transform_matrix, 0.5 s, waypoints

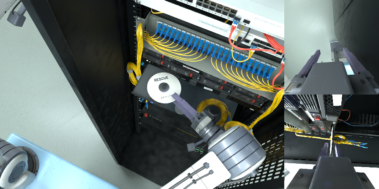R 705 -152 388, 37 93 -2, -1 -2 -100, 24. L 636 185 629, 0 0 -100, 0 -100 0, 80. Camera 348 -198 1219, 35 17 -92, 44 -90 0
right matrix: 0.928 -0.008 0.372 0.705 -0.372 -0.018 0.928 -0.152 -0.001 -1.000 -0.020 0.388; gripper: 0.024
left matrix: 1.000 0.000 0.000 0.636 0.000 -1.000 0.000 0.185 0.000 0.000 -1.000 0.629; gripper: 0.080

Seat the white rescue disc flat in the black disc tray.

right matrix: 0.928 -0.038 0.370 0.714 -0.372 -0.105 0.922 -0.144 0.003 -0.994 -0.111 0.385
left matrix: 1.000 0.000 0.000 0.635 0.000 -1.000 0.000 0.185 0.000 0.000 -1.000 0.629
